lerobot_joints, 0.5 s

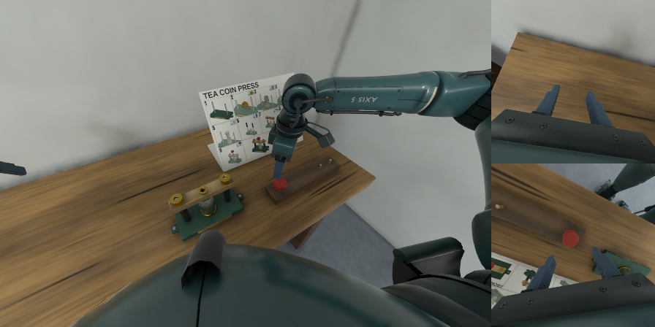R joints 102 47 -102 115 -84 83 10, 411 -176 152, 1 1 -100, -83 56 -1, 69. L joints 127 95 -119 114 -112 71 42, 449 497 207, 55 19 -81, 34 -94 1, 50. Torso joints 370. Base. Head -11 46. Camera 108 -15 499, 68 -13 -72, -18 -98 0
{"right_j1.pos": 102.2, "right_j2.pos": 47.2, "right_j3.pos": -101.7, "right_j4.pos": 114.8, "right_j5.pos": -84.2, "right_j6.pos": 83.4, "right_j7.pos": 10.3, "right_grip.pos": 63, "left_j1.pos": 127.4, "left_j2.pos": 94.9, "left_j3.pos": -119.4, "left_j4.pos": 113.9, "left_j5.pos": -112.4, "left_j6.pos": 70.6, "left_j7.pos": 42.0, "left_grip.pos": 46, "t1.pos": 369.9, "forward.pos": 0.0, "left.pos": 0.0, "turn_left.pos": 0.0, "pan.pos": -10.6, "tilt.pos": 46.1}

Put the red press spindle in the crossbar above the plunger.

{"right_j1.pos": 97.3, "right_j2.pos": 48.7, "right_j3.pos": -103.5, "right_j4.pos": 114.6, "right_j5.pos": -89.3, "right_j6.pos": 80.2, "right_j7.pos": -20.9, "right_grip.pos": 63, "left_j1.pos": 127.3, "left_j2.pos": 94.9, "left_j3.pos": -119.4, "left_j4.pos": 113.9, "left_j5.pos": -112.5, "left_j6.pos": 70.6, "left_j7.pos": 42.0, "left_grip.pos": 46, "t1.pos": 370.0, "forward.pos": -0.2, "left.pos": -0.2, "turn_left.pos": 0.0, "pan.pos": -10.5, "tilt.pos": 46.1}
